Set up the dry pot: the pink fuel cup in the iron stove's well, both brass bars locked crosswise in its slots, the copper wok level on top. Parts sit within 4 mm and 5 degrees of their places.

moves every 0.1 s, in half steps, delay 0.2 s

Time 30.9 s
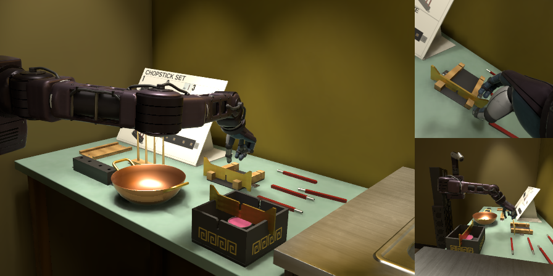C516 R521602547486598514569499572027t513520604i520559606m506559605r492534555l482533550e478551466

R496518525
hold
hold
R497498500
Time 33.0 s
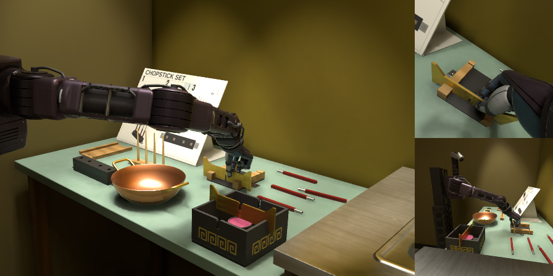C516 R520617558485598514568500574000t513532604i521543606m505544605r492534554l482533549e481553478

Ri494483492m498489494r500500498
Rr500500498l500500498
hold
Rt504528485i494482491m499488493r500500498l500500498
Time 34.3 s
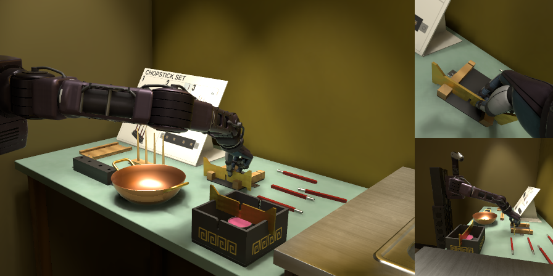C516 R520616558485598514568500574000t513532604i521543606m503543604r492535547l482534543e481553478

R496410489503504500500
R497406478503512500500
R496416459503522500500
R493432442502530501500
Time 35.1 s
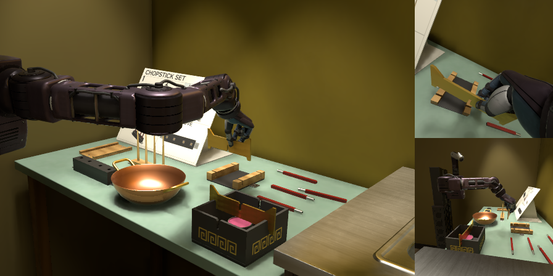C516 R520590545489598519582498557000t512532604i521543606m503543604r492535547l482535543e477550464

R492492424503540500500e465516446
R492496424503540500500e463518447
R492498424503540500500
R494500422503542500500
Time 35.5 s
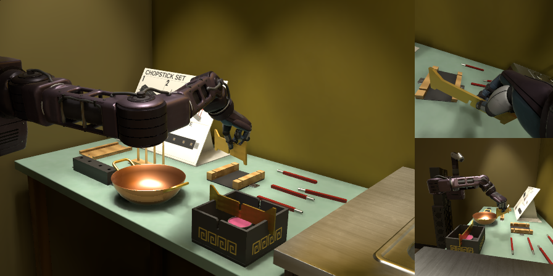C516 R519588531495597523594497533000t511532604i519542605m503543604r491536547l482535543e470553452

R494500422501542498500
R494498422503542500500
R494498422503540500500e463488462
R495498424503540500500e462474461
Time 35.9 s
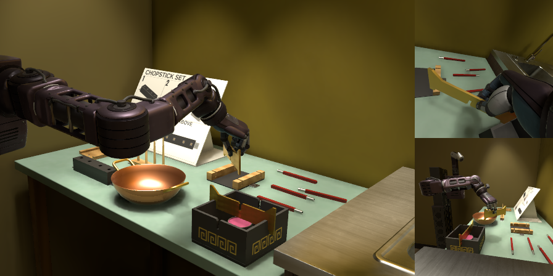C516 R518588516503597526600495506000t511532604i519542605m503543604r491536547l482535543e463555443

R494498425500540500500e465464466
R494496425503540500500
R493498427503540500500
R494500428503540500500e465448476
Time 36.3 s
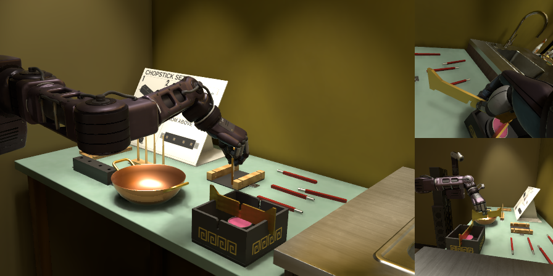C516 R517588501510596526598495479000t511532604i519542605m503543604r491536547l482535543e456551436

R494500432501538498500e471428485
R494500435501536498500e471428488
R494500438503534500500e476450495
R497506438503534500500e478458493
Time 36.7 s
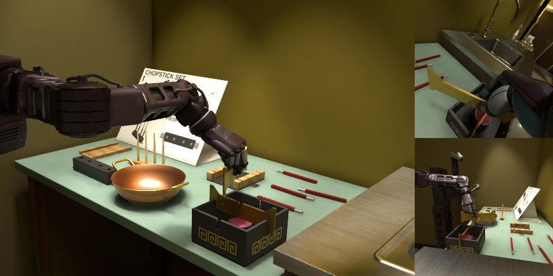C516 R517588487517596524589495455000t511532604i519542605m503543604r491536547l482535543e449543431

R495510441502532501500e482466497
R495516446501530498500e487478498
R497522465500520500500
R497526480500512500500
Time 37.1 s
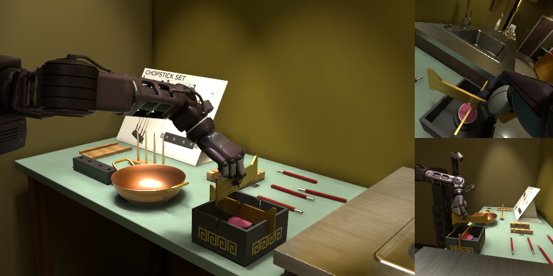C516 R516590475522595522577496437000t511532604i519542605m503543604r491536547l482535543e445534430

R498518496
hold
hold
hold
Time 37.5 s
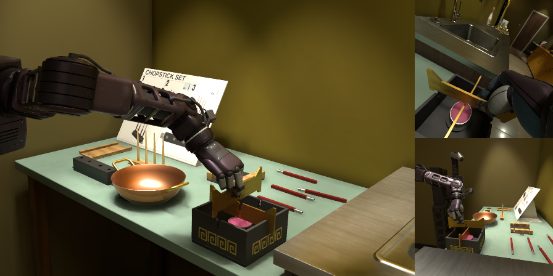C516 R516594471524595520572497431000t511532604i519542605m503543604r491536547l482535543e444534430

hold
hold
R499498504
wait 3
R500500503500502500500
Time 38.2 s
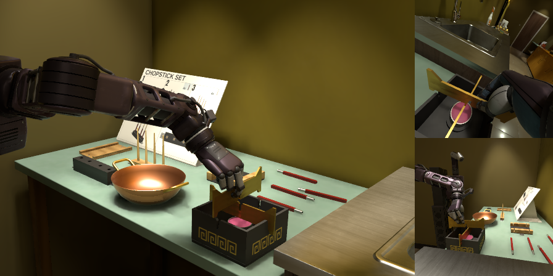C516 R516594471524595520572496431000t511532604i519542605m503543604r491536547l482535543e445534430

R500500503500504500500
R502502504500506500500
R502502504502508501500t505530484i495482490m501489494e511494508
R504502505502508501500e516488515
R504502505502508501500e515486514
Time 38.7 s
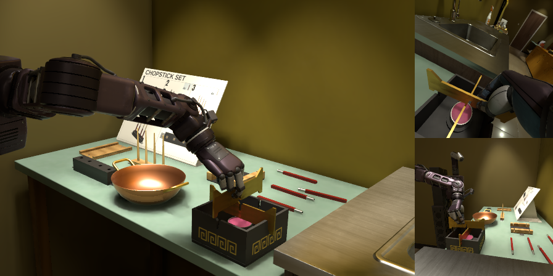C516 R517595471524595519571497430000t511532604i519542605m503543604r491536547l482535543e446534431

R501508506m499490495
R499516504500504500500
R499520502
R499520502t509529485i495485492m499486492
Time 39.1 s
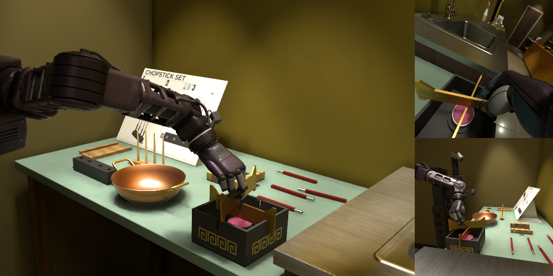C516 R517596472524595519567498426000t509532604i520540605m506545605r491536547l482535543e448532433

R499520502
R498526503
R500532503t509528485i495484491m497488493
R502536504
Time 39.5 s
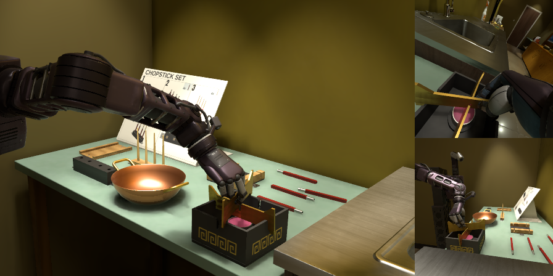C516 R517599472525595519567497426000t509533603i520540605m507545605r491536547l482535543e449533433

R500532503
R500534503t508527486i496486493m496486492
R502534504
hold
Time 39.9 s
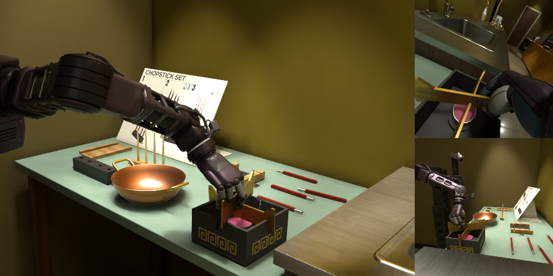C516 R517601472526595519567497426000t509534603i519541605m508545605r491536547l482535543e450534434

hold
R502522504
R502512504
R500498503502500501500
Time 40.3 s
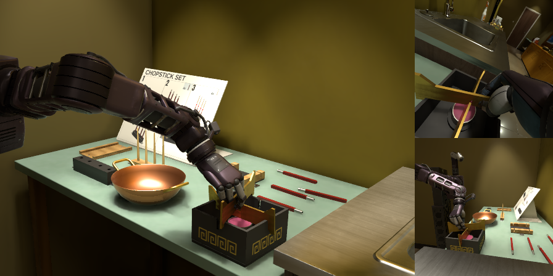C516 R517601472525595518567496426000t509534603i520541605m507546605r491536547l481535543e451534434

R499484502501500498500
R496476502500504497500
R495470504500506497500e498484503
R495478504498512499500e509482512
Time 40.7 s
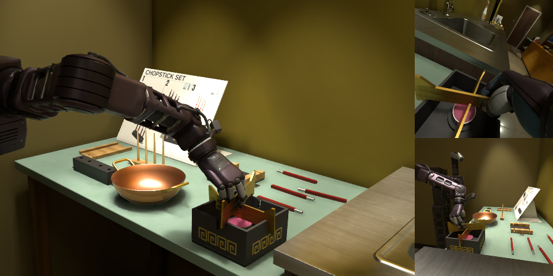C516 R518600472525595518567497425000t508535603i519541605m506546606r491536547l481535543e450533434

R498488503497514500500e517484518
R499496504496516499500e520492517
R499498504494516501500e523492523
R499496504497518500500
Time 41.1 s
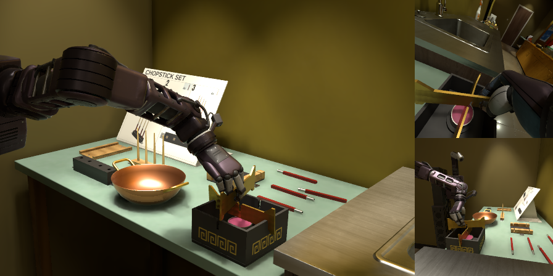C516 R517597472526595515561495421000t507535603i519541605m506546606r491536547l481535543e451530435

R498496503496518502500e521492521
R498496503497518500500
R499496504497518500500e520490523
R500498503497514500500e517488523
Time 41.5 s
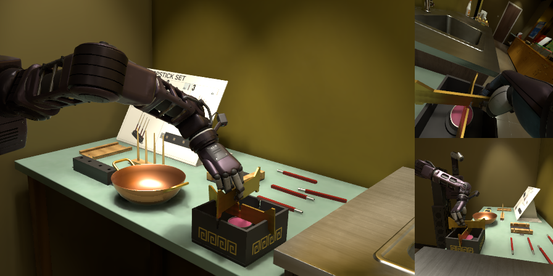C516 R517597472527596509551494414000t507535603i519541605m506546606r491536547l481535543e454529439

R498498503497510500500
Re508488513
Rt510526486m497484490
hold
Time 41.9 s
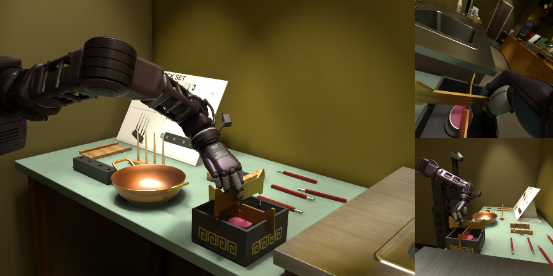C516 R517597472527596505544492410000t507535603i519541605m506546606r491536547l481535543e458527442

R499498502
hold
R499498502500502500500
R499498502500504500500
R499500502501506498500e506494509
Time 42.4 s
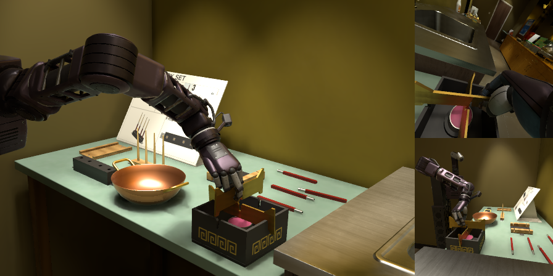C516 R517597472527596505543492410000t508534603i519541605m507546606r491536547l481535543e458526443

R497502500504506498500e504488511
R496502502504506498500
R496500502504508498500e504494508
R498504503e508494513
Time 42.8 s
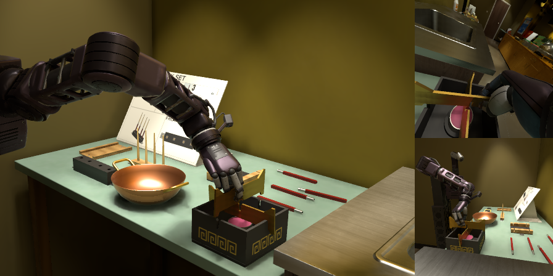C516 R517597472528596505540493409000t508534603i519541605m507546606r491536547l481535543e459525444

R499512502501504498500e509494514
R499516502e511496516
R499514502500502500500e510498513
R499508502e507498510
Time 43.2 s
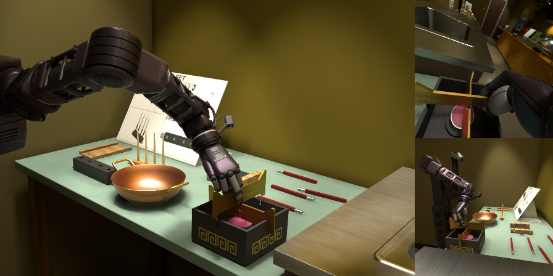C516 R517599472529596506537494407000t508534603i519541605m507546606r491536547l481535543e460523446

R498504503
hold
hold
hold
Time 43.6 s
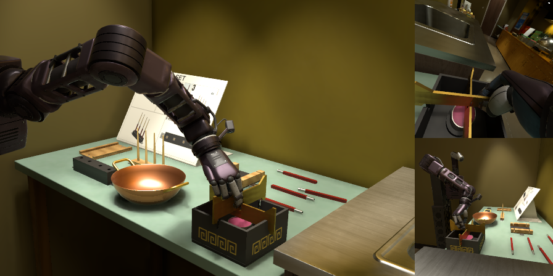C516 R517601472529596505536494407000t508534603i519541605m507546606r491536547l481535543e461523448

hold
R499502502
R499506502e506496509
R499508502e508494513
R499508502e508494513
R498510503e507500508
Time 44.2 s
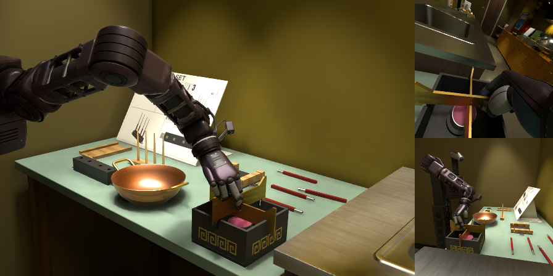C516 R517602472529596505536494407000t508534603i519541605m507546606r491536547l481535543e462523449

R498510503t511527486i496486493m497483489
R499510502
R499510502
R497510500
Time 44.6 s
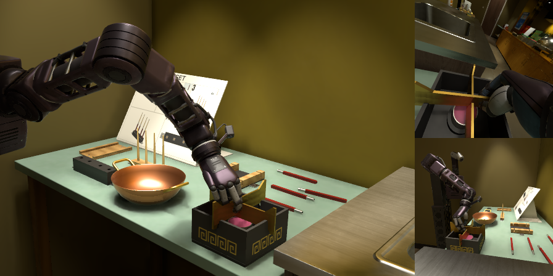C516 R517604472529596505536494407000t508534603i519541605m507546606r491536547l481535543e463523451

R497510500
R497508500
hold
hold
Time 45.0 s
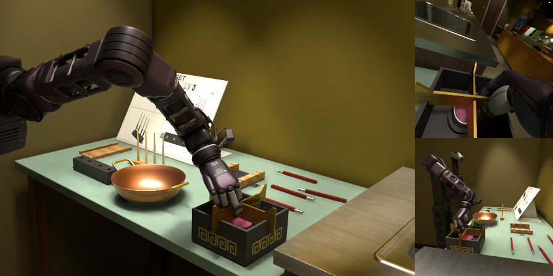C516 R517607472529596505536494407000t507534603i520540605m505546606r491536547l481535543e464524451

hold
R499498502
R499496504
hold
hold
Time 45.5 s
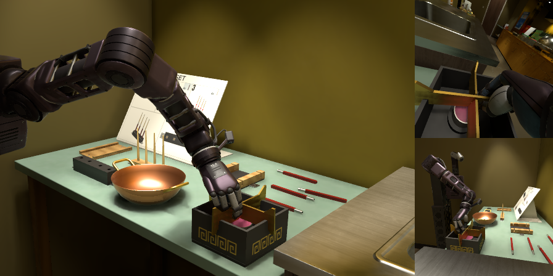C516 R517607472529596505536494407000t507534603i520540605m505546606r491536547l481535543e464524451

R499498502
hold
hold
Rt506515494i498493497m499491495
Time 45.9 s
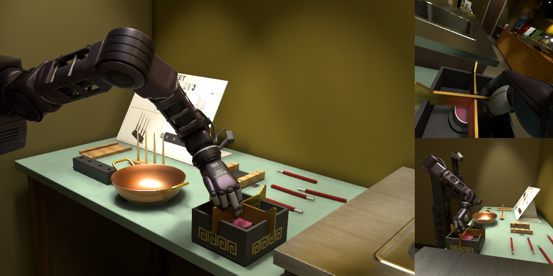C516 R517607473529596505536494407000t507534603i520540605m505546606r491536547l481535543e464524451

Rt500501500i500499500m500499500
Rt500498500i500502500m500502500
Rt501496500i500504500m500504500
Rt503490500i500512500m500510499r500500501l500500501
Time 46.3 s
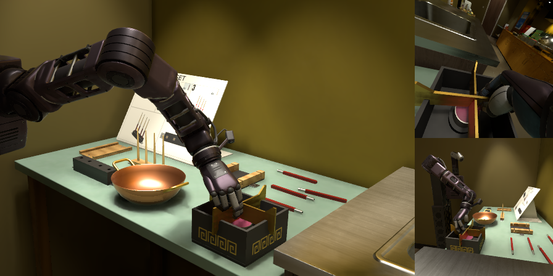C516 R518607473529596505536494407000t506533603i520541605m505547606r491536547l481535543e464524451

Rt505488501i500515501m500509499r501497503l501498504
Rt504493501i500511500m500505499r500499504l500499503
Rt503498501r500498504l501498504
R499498502m500499500r500500505l500499503
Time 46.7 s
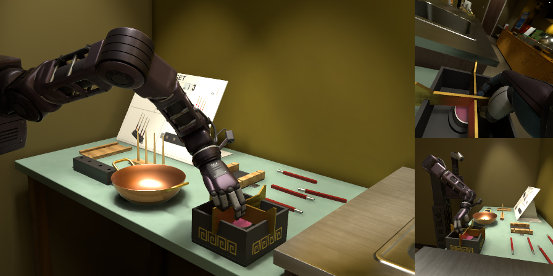C516 R517607473529596505536494407020t510523604i520553606m505557605r492534549l482534545e464524451

Rl501499503
R497492500t501501500
R497484500r500500502
R496472499500498500500l500500501
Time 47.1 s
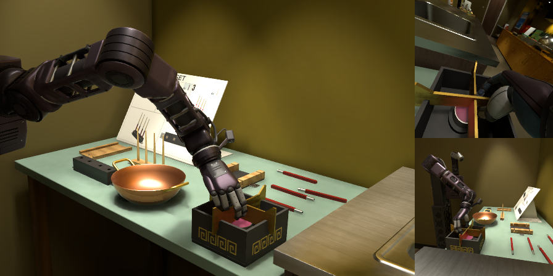C516 R518607473529596505536494407021t512523604i520556605m505556605r492534554l482533549e464524451

R494462498502496501500
R495456496500490500500
R497458498500482500500
R497466500500480500500
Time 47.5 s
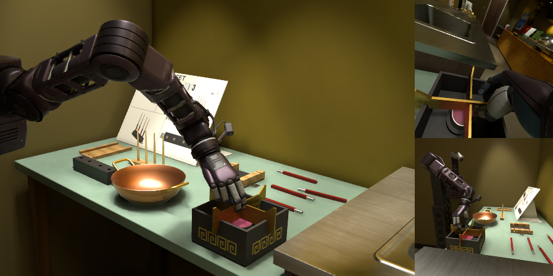C516 R517601472529596506538495408020t512523604i520556605m505556605r492534556l482533550e462521450

R497476500500484500500
R499486502
R500494500500496500500
hold
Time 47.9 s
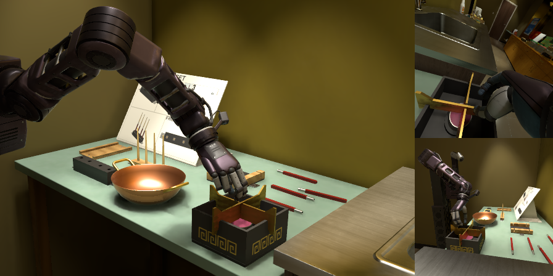C516 R516596472528596509548495412020t512523604i520556605m505556605r492534556l482533550e457516448

R499498502
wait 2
Rt500496501i500505502m500502501
Rt500486502i499514502m500510502r500498510l501499503
Rt500475501i498525501m500521502r499507532l501500521
